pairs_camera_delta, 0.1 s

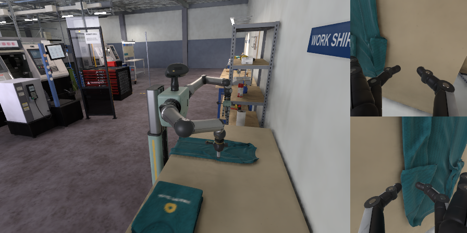R 315 270 1343, 13 69 71, 18 -72 67, 29, tips 0 -24 145, 23 103 129, 0 22 147, -23 102 129. L 479 -7 1746, -5 99 12, 30 -10 95, 35, tips 0 27 145, 23 -103 129, 0 -25 147, -23 -100 131. Base. Camera 822, -3 -93 -36

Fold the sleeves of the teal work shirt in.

R: position x=+0 y=+2 z=+0 grip=+1 thumb thumb_x=+0 thumb_y=+0 thumb_z=+0 index index_x=+0 index_y=+0 index_z=+0 middle middle_x=+0 middle_y=+0 middle_z=+0 ring ring_x=+0 ring_y=+0 ring_z=+0 | L: position x=+0 y=+0 z=+0 grip=-1 thumb thumb_x=+0 thumb_y=+0 thumb_z=-1 index index_x=+0 index_y=+0 index_z=-1 middle middle_x=+0 middle_y=+1 middle_z=-1 ring ring_x=+0 ring_y=-4 ring_z=-4 | base forward=+0 left=+0 turn_left=+0.0
